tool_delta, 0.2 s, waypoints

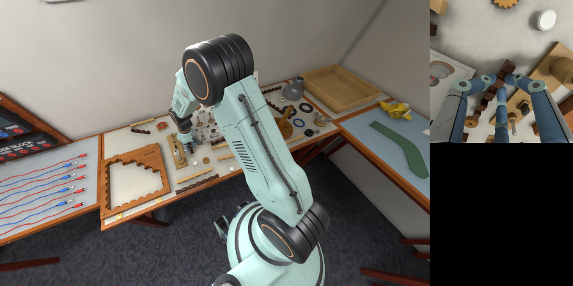R -141 671 421, -1 100 0, -92 -1 -39, 16, tips 0 -18 147, 12 8 147, -13 8 147. Base. Camera 693, 0 83 55, 100 0 0

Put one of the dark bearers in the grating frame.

R500500497500500500485t500505498i496497497m503497498
